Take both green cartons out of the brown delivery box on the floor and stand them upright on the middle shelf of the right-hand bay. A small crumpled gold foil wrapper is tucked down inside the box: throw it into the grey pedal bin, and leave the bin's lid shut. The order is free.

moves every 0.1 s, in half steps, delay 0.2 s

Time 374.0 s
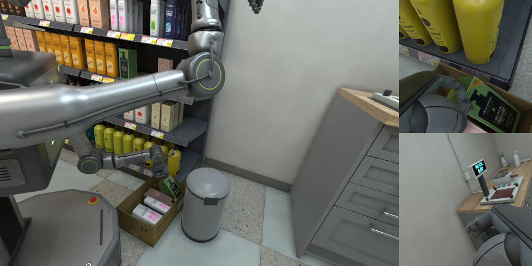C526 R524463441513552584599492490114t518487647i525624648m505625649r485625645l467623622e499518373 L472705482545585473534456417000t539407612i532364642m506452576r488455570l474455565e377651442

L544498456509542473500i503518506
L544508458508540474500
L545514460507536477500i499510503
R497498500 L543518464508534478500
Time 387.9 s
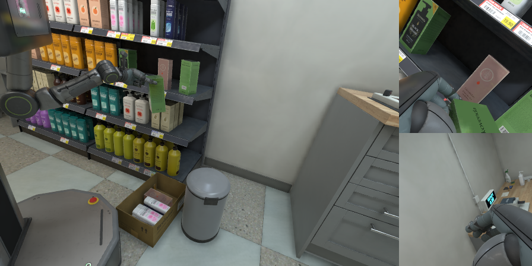C526 R524383442513552584599492489114t518487647i525624648m505625649r485625645l467623622e499438373 L437551507585531543546499411046t517488648i517402649m508446575r488449567l474450561e340572418

L444444529500448503500
L447446529500448503500
L448442531500446503500
L448438538500448503500
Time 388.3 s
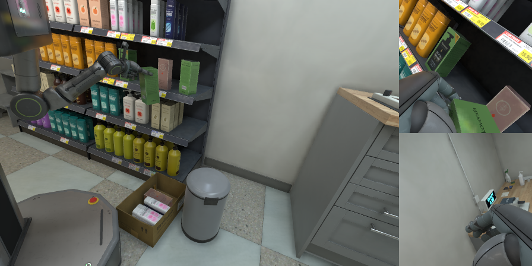C526 R524383442513552584599492489114t518487647i525624648m505625649r485625645l467623622e499438373 L427543514569532565569499427046t517488648i517402649m508446575r488449567l474450561e350573421

L446434557501454502500
L445432576503460500500
L447434592506470498500
L454436597508478497500
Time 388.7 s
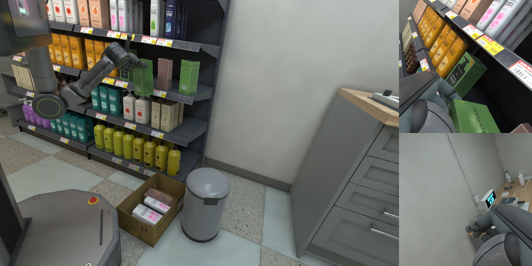C526 R524383441513552584599492489114t518487647i525624648m505625649r485625645l467623622e499438373 L418533522549533581586500448046t517488648i517402649m508446575r488449567l474450561e359574439

L464446581506486498500
L480464549
L492480519
hold
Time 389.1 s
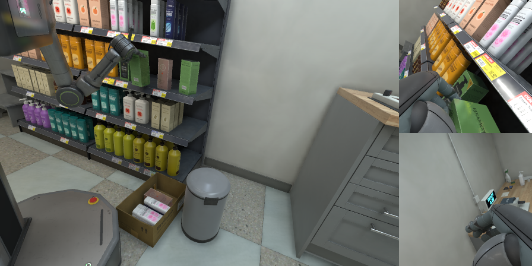C526 R524383442513552584599492489114t518487647i525624648m505625649r485625645l467623622e499438373 L410524537539529587591500459046t517488648i518402650m508446575r488449567l474450561e355568469

hold
L498494497502500499500
hold
hold
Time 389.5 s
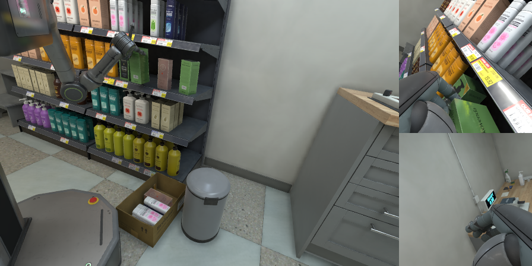C526 R524383441513552584599492489114t518487647i525624648m505625649r485625645l467623622e499438372 L410523538538530587592500460046t517488648i517402649m508446575r488449567l474450561e355568471

L510500523500500500500
L521504550498500501500
L529506573497500502500
L532508579496500501500
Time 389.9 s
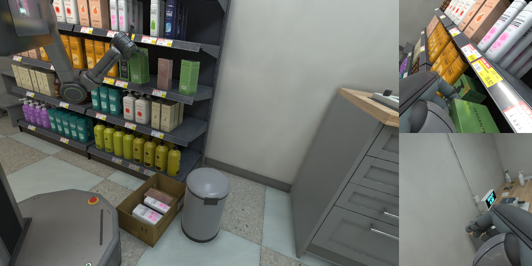C526 R524383442513552584599492489114t518487647i525624648m505625649r485625645l467623622e499438373 L410524540539530587592499460046t517488648i517402649m508446575r488449567l474450561e354566475

R498498497 L529508576494500502500
L527510567494500502500
L519510551492500503500
L513510533492500503500
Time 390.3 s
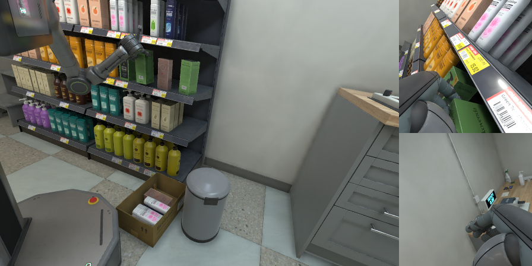C526 R524383442513552584599492489114t518487647i525624648m505625649r485625645l467623622e499438373 L416526553538532587592499460046t517488648i518402650m508446575r488449567l474450561e353559490

L508510519491500502500
L506512511491500505500t504478498i502520498
L502508506t501492500i500507500
Lt500501500i500499500
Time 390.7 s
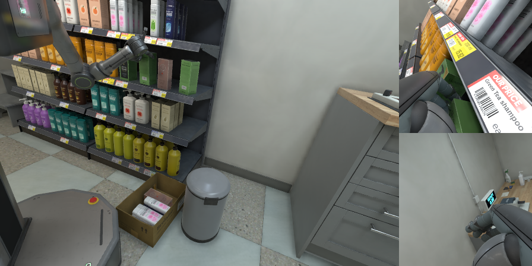C526 R524383442513552584599492489114t518487647i525624648m505625649r485625645l467623622e499438372 L418529560537537585592499460046t518488648i518402650m508446575r488449567l474450561e354556495

L499500498
Lt499500500i500499500
hold
Lt499501500i500498500
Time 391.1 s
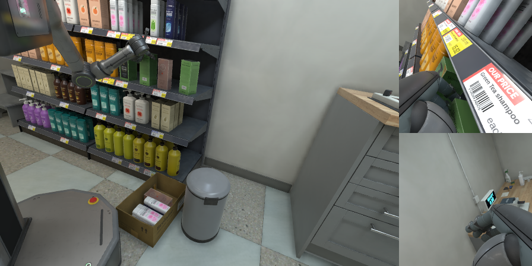C526 R524383441513552584599492489114t518487647i525624648m505625649r485625645l467623622e499438373 L418530561537539584592500460050t518491648i518399650m508446575r488449567l474450561e354555495

Lt500506500i500493500m500501504r500502503l501502502
Lt500510500i500490500m500502508r500503504l500501503
Lm500502509r500504505l501502507
Lt500503500i500497500m500500507r500501507l500501504
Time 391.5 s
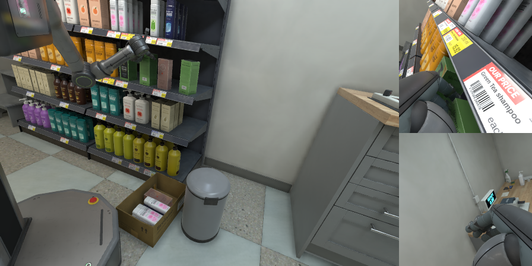C526 R524383442513552584599492489114t518487647i525624648m505625649r485625645l467623622e499438373 L418530561537539584592500460059t518497648i518392650m508447579r488451569l474451563e354555495

Lm500500505l500500504
Lr500499504l500500502
Lr500500503
Lm500500501l501500501
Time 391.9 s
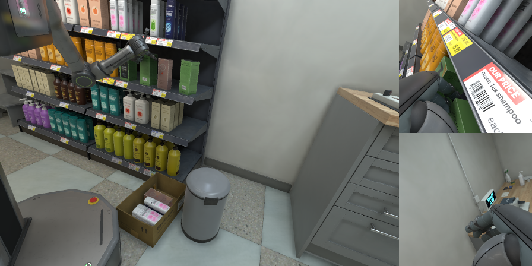C526 R524383442513552584599492489114t518487647i525624648m505625649r485625645l467623622e499438373 L418530561537539584592500460063t518500648i518389650m508448587r488452577l474452569e354555495

Ll501500501
hold
Ll500501501
Ll500501501
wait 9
L499496496
hold
hold
hold
L485494464505500496500t500503500i500496500
L469492431511500494500
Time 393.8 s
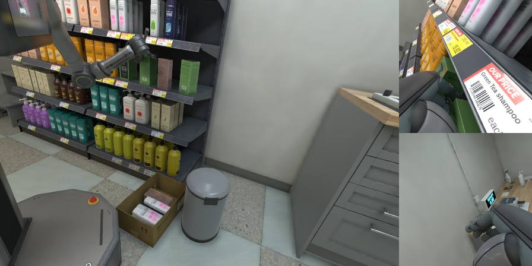C526 R524383442513552584599492489114t518487647i525624648m505625649r485625645l467623622e499438373 L418530560537539584592500460063t518500648i518389650m508448588r488452578l474453570e354556495

L455490400514500492500
L453490394516502495500
L468498403515510506500
L484506418511520517500
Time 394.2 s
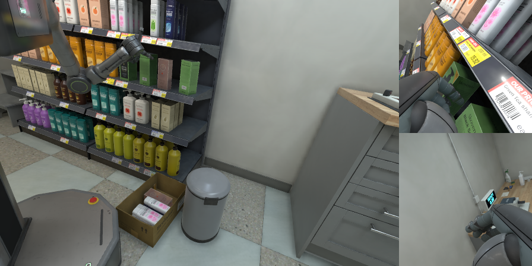C526 R524383442513552584599492489114t518487647i525624648m505625649r485625645l467623622e499438372 L413528548539533586591499460068t517503648i517385650m508448588r488452578l474453570e352563481

L498508446506518518500
L502504470504512512500
hold
hold
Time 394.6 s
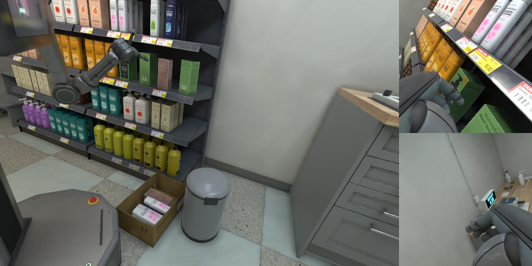C526 R524383441513552584599492489114t518487647i525624648m505625649r485625645l467623622e499438373 L412529537543533584587508452068t517503648i518385650m508448588r488452578l474453570e349570464

hold
hold
Lt500501500i501500500m499500501
Lt500503500i503497500m499499514
Lt500506499i507494499m498488537
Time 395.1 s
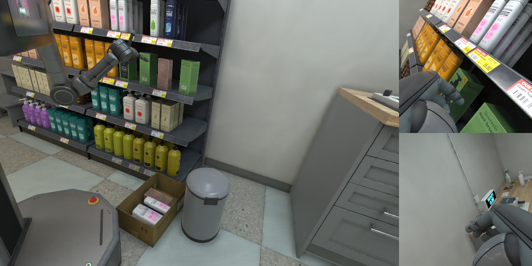C526 R524383442513552584599492489114t518487647i525624648m505625649r485625645l467623622e499438373 L412530537544533584587509451069t517503648i518385650m508448588r488452578l474453570e349570463

Lt501508499i508492499m499454554
Lt501507499i507494499m501432543
Lm502451519
Lt500501500m502473502
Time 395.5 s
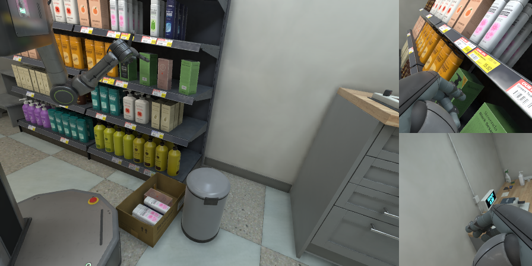C526 R524383442513552584599492489114t518487647i525624648m505625649r485625645l467623622e499438373 L412530537544532584587509451104t518512647i527376649m506405647r488452578l474453570e349570463

Lm500489500
hold
L504502492499506506500t500497501i500503500m500507500
L511510481501516517500t500493501i500506500m500511499
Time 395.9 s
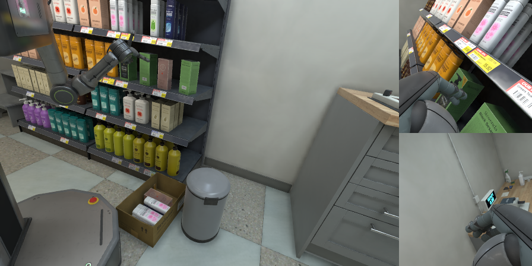C526 R524383442513552584599492489114t518487647i525624648m505625649r485625645l467623622e499438373 L412530537544532584587509451114t518513647i528378649m507376650r488452578l474453570e349570463

L520518474501526527500t500490501i500508500m500510500
L525522470501532534500t499490500i500507499m500508500
L531522471501534537500t499490500i500507499m500509500
L532524473500536538500t500490500i500508500m500510500
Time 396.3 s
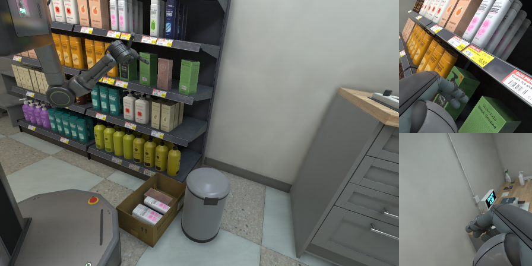C526 R524383442513552584599492489114t518487647i525624648m505625649r485625645l467623622e499438373 L415533534548538579579519442096t518502648i528388650m507389649r488452578l474453570e346571457

L534524476501536537500t500489500i501509500m500510500
L536526477500536536500t500489500i501510500m500511500
L534524479500536536500t500490500i500510500m500511500
L535524480501534537500t500490500i500510500m500511500
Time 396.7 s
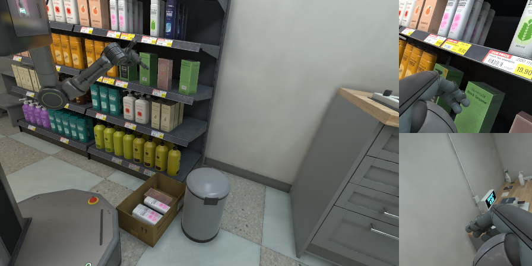C526 R524383442513552584599492489114t518487647i525624648m505625649r485625645l467623622e499438373 L421537530554549569560535428070t518489648i529400650m507402649r488452578l474453570e342572452

L535522480501536537500t500490500i500510500m500511500
L536522482503536536500t500491500i500510500m500510500
L535520483501536534500t500490500i500511500
L535520483501536534500t500490500i500507500m500505500
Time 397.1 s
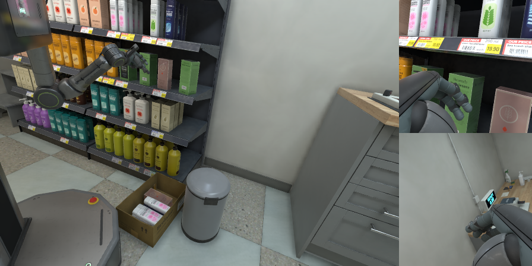C526 R524383442513552584599492489114t518487647i525624648m505625649r485625645l467623622e499438373 L427542526554561558536545419044t518477648i528413650m507417649r488452578l474453570e340572452

L534520481501536534500t500495500i500507500m500505500
L534518481503538536500t500496500
L531518481503538536500t500497499i500503499m500502499
L531516481503538536500t501488497i499506498m500505498r500500498l501500498
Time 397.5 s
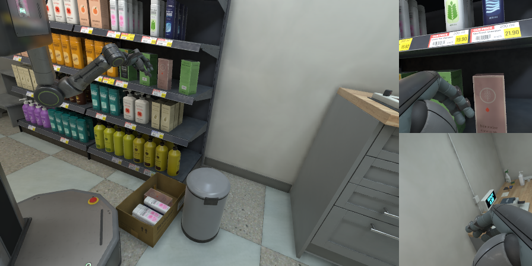C526 R524383442513552584599492489114t518487647i525624648m505625649r485625645l467623622e499438373 L432547523552571548510551414028t518468648i528422650m507423649r488452578l474453570e338571456

L531516481503538533500t500498500i500500499m501500500r500500501l500500501
L530514479503538533500i500499501r500500501l500500501
L528514481503538533500m500497501
L528516481503538533500
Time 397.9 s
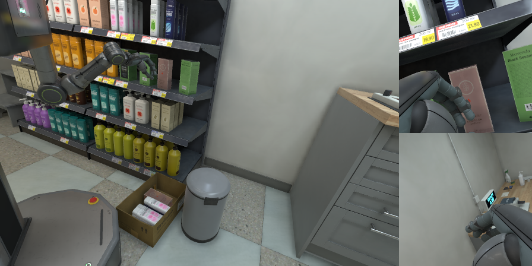C526 R524383442513552584599492489114t518487647i525624648m505625649r485625645l467623622e499438373 L437550520546580539481551416021t518463648i528424649m508424649r488452579l474453571e337569463

L526516482504538535500
L527516479506538533500
L525516480506538533500
L525518480505538532500
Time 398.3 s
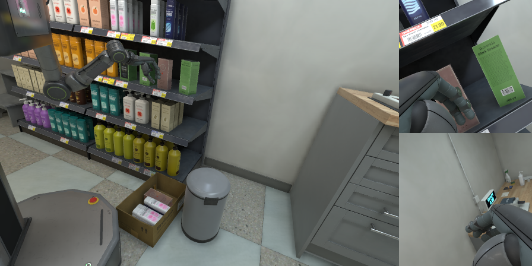C526 R524383442513552584599492489114t518487647i525624648m505625649r485625645l467623622e499438373 L442554517537587532455547424024t518465648i528424650m507423649r488452579l474453571e339567470

L525518480505538532500
L525518480505538532500
L524518479505540532500
L522518480505540532500
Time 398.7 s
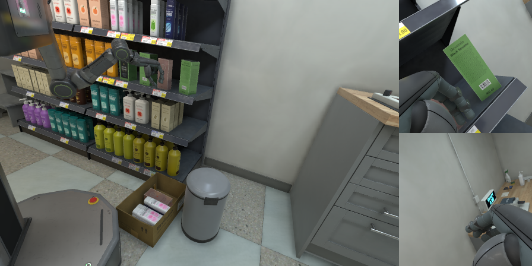C526 R524383442513552584599492489114t518487647i525624648m505625649r485625645l467623622e499438373 L446557514526592528432539438024t518465648i528424650m507423649r488452579l474453571e342565476

L521520481505540532500
L521520481506540531500
L521522481506540531500
L521522481505540529500
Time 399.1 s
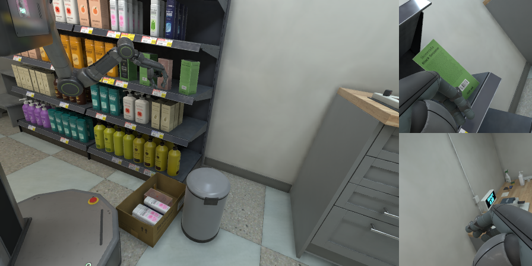C526 R524383442513552584599492489114t518487647i525624648m505625649r485625645l467623622e499438373 L449561511515595527414526457024t518465648i528424650m507423649r488452579l474453571e347563481

L519522482505540529500
L519522482505540529500
L516524482505540529500
L516524482505542529500
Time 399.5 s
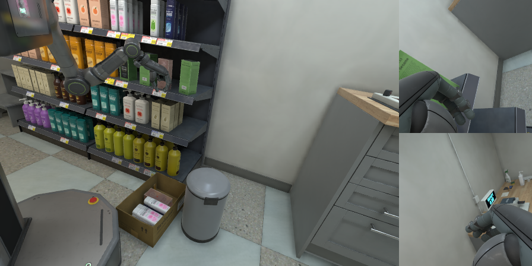C526 R524383442513552584599492489114t518487647i525624648m505625649r485625645l467623622e499438373 L452565509505596528403511478024t518465648i528424650m507423649r488452579l474453571e354562484

L515524483505542529500
L515524483505542529500
L513524485504542528500
L513524485504542528500
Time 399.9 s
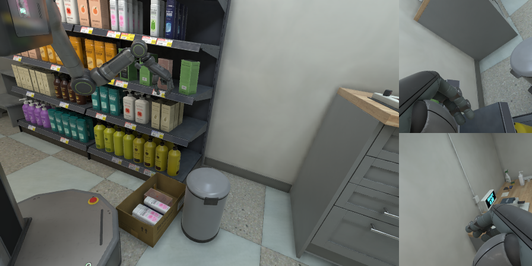C526 R524383442513552584599492489114t518487647i525624648m505625649r485625645l467623622e499438373 L454570506496595531400495502024t518465648i528424650m507423649r488452579l474453571e361561485

L512524486504542528500
L512524486505542526500
L510524487505542526500
L510524487505542526500
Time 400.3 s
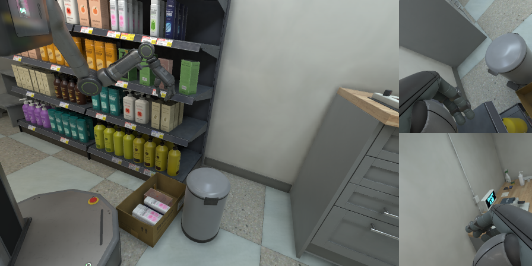C526 R524383442513552584599492489114t518487647i525624648m505625649r485625645l467623622e499438373 L456574504488593535405479525024t518465648i528424650m507423649r488452579l474453571e369561484

L510524487504542528500
L509524488504542528500
L509524488504542528500
L507522489504542528500
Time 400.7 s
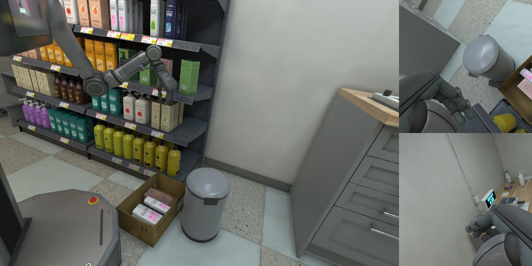C526 R524383442513552584599492489114t518487647i525624648m505625649r485625645l467623622e499438373 L457579503484590541418464546024t518465648i528424650m507423649r488452579l474453571e377560481

L505518491502536522500
L502510493
hold
hold
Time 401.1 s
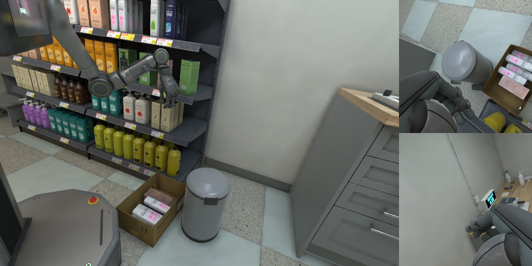C526 R524383442513552584599492489114t518487647i525624648m505625649r485625645l467623622e499438373 L458582502481587546435454560024t518465648i528424650m507423649r488452579l474453571e383560479

hold
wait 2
R499502496 L500500497
R499508496e500514500 L500506497e506508498
R498516497e500522500 L500514497e506516498
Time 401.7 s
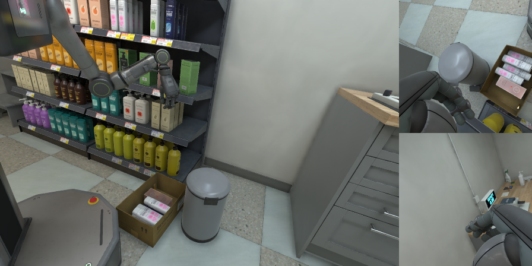C526 R524383442513552584599492489114t518487647i525624648m505625649r485625645l467623622e499438373 L458582502481587546436454561024t518465648i528424650m507423649r488452579l474453571e383560479

R499524496e500530500 L499524498e506526501
R499532496e500538500 L499532498e506534501
R499540496e500546500 L499540498e506542501
R498548497e500554500 L499548498e504550499
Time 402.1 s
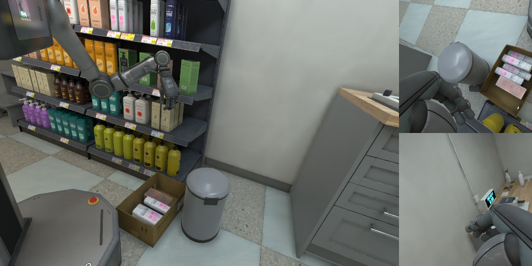C526 R524386442513552584599492489114t518487647i525624648m505625649r485625645l467623622e499442373 L458585502481587546436454561024t518465648i528424650m507423649r488452579l474453571e383563479

R498556497e501562502 L499556498e503554498
R498564497e503570500 L499564498e501556494
R499562496e503568500 L499562498e501556494
R499558496e503562500 L499556498e503554498
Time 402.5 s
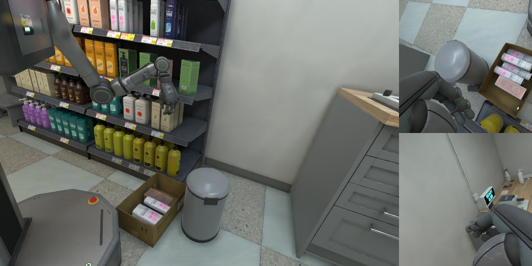C526 R524395442513552584599492489114t518487647i525624648m505625649r485625645l467623622e499451373 L458594502481587546436454561024t518465648i528424650m507423649r488452579l474453571e383572478

R499554496e500560500 L499552498e504554499
R498552497e500558500 L499552498e504554499
R498552497e500558500 L499552498e504554499
R498554497e500558500 L499554498e504554499
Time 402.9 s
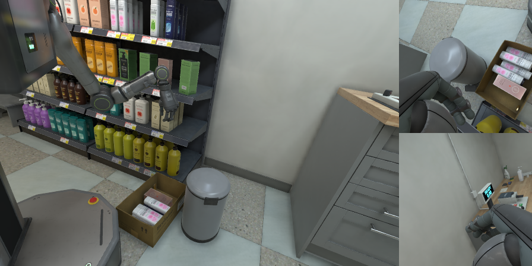C526 R524405442513552584599492489114t518487647i525624648m505625649r485625645l467623622e499461373 L458604502481587546436454561024t518465648i528424650m507423649r488452579l474453571e383581478

R498552497e500556500 L499550498e506554501
R499554496e500558500 L500552497e504554499
R499550496e500556500 L500550497e506554501
R499554496e502558499 L499554498e504554499
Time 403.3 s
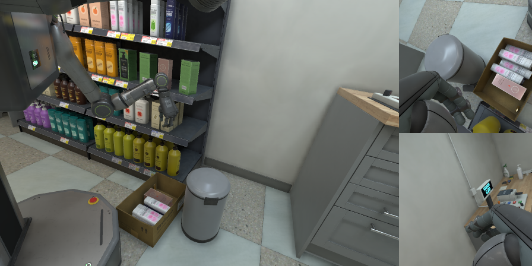C526 R524414442513552584599492489114t518487647i525624648m505625649r485625645l467623622e499470373 L458613502481587546436454561024t518465648i528424650m507423649r488452579l474453571e383590478

R499552496e500558500 L499552498e504554499
R498552497e500558500 L499552498e504554499
R498554497e500560500 L499554498e504554499
R498554497e500560500 L499552498e504554499
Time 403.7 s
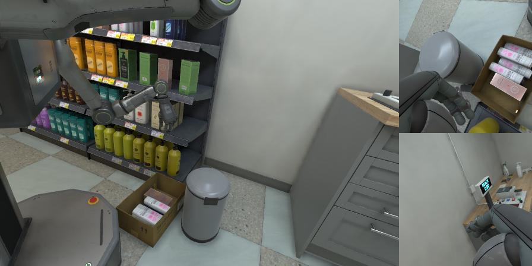C526 R524423442513552584599492489114t518487647i525624648m505625649r485625645l467623622e499479373 L458622502481587546436454561024t518465648i528424650m507423649r488452579l474453571e383599478

R499554496e500558500 L499552498e504554499
R499552496e500556500 L500550500e506554501
R499554496e502560499 L500554500e504556499
R498552497e500558500 L500554500e504556499
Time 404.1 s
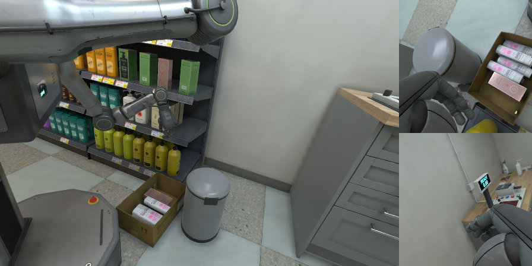C526 R524432442513552584599492489114t518487647i525624648m505625649r485625645l467623622e499488373 L458631502481587546436454561024t518465648i528424650m507423649r488452579l474453571e383608478

R498556497e500562500 L499556498e503556498
R498554497e500560500 L499554498e503556498
R498552497e500558500 L499552498e504554499
R499554496e500560500 L499552498e504554499
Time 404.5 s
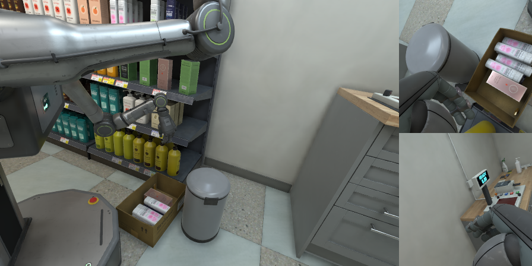C526 R524441442513552584599492489114t518487647i525624648m505625649r485625645l467623622e499497373 L458640502481587546436454561024t518465648i528424650m507423649r488452579l474453571e383617478

R499552496e500558500 L499550498e504554499
R499554496e502560499 L499552498e504554499
R500554497e500560500 L499554498e503554498
R499550498e500556500 L499552498e504554499
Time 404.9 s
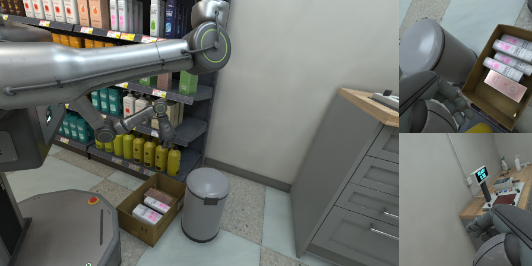C526 R524450441513552584599492489114t518487647i525624648m505625649r485625645l467623622e499506373 L458649502481587546436454561024t518465648i528424650m507423649r488452579l474453571e383626478

R499554498e500560500 L499554498e503554498
R498552497e500558500 L500552500e504554499
R498552497e500558500 L500550500e504554499
R499552496e500558500 L500552500e504554499
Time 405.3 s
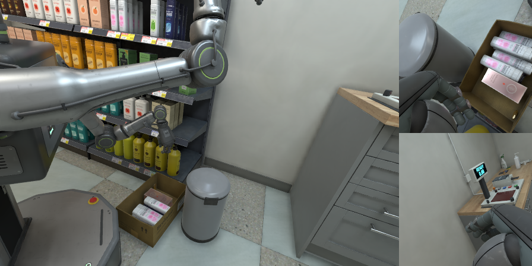C526 R524459442513552584599492489114t518487647i525624648m505625649r485625645l467623622e499515373 L458658502481587546436454561024t518465648i528424650m507423649r488452579l474453571e383635478

R499552496e500558500 L499550498e504554499
R499552496e502558499 L499552498e503554498
R499552496e500558500 L499552498e503554498
R499552498e500558500 L499552498e503554498
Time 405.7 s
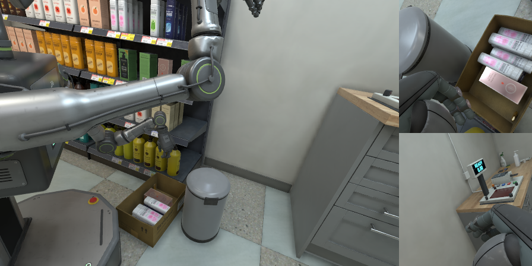C526 R524468441513552584599492489114t518487647i525624648m505625649r485625645l467623622e499524373 L458667502481587546436454561024t518465648i528424650m507423649r488452579l474453571e383644478

R499552498e500556500 L500550500e504554499
R499548498e500554500 L500546500e506554501
R498542497e499546498 L500540500e508552504
R499532496e499538498 L499534498e507544502
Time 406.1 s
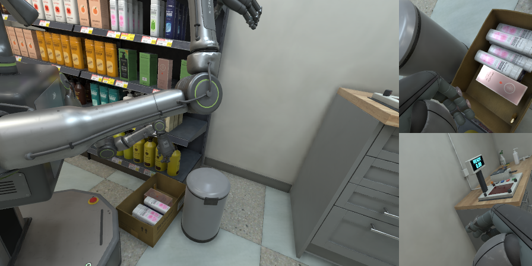C526 R524477442513552584599492489114t518487647i525624648m505625649r485625645l467623622e499533373 L458676502481587546436454561024t518465648i528424650m507423649r488452579l474453571e383653478

R499524496 L499524498e506532501
R499516496 L499516498e504518499
hold
hold
